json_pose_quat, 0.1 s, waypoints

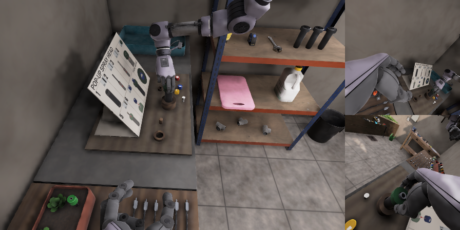R 363 -401 984, -1 0 -100, -15 99 0, 43, tips 14 18 124, 23 77 125, 5 76 125, -12 41 58, -27 38 54. L 431 192 1230, -24 -88 -42, -97 26 0, 52, tips 15 -14 125, 23 -80 126, 5 -81 125, -11 -40 66, -27 -37 60. Base. Camera 409 322 1563, -7 -68 -73, -100 5 4
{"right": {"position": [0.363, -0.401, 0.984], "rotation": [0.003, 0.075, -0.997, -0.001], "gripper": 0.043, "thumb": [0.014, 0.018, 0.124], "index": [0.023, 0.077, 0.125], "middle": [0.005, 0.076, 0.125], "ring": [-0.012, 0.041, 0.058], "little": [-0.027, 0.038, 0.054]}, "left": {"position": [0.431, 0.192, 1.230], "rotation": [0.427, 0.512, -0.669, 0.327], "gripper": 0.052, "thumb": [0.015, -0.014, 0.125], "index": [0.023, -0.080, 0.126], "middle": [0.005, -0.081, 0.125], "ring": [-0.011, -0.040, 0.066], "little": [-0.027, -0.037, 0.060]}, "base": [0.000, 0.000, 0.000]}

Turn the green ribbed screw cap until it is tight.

{"right": {"position": [0.362, -0.400, 0.977], "rotation": [0.002, -0.290, -0.957, 0.001], "gripper": 0.029, "thumb": [0.019, 0.059, 0.109], "index": [0.021, 0.053, 0.119], "middle": [0.005, 0.055, 0.117], "ring": [-0.012, 0.042, 0.056], "little": [-0.027, 0.039, 0.052]}, "left": {"rotation": [0.424, 0.513, -0.672, 0.326], "thumb": [0.015, -0.013, 0.125], "index": [0.024, -0.080, 0.126], "middle": [0.005, -0.081, 0.126]}}
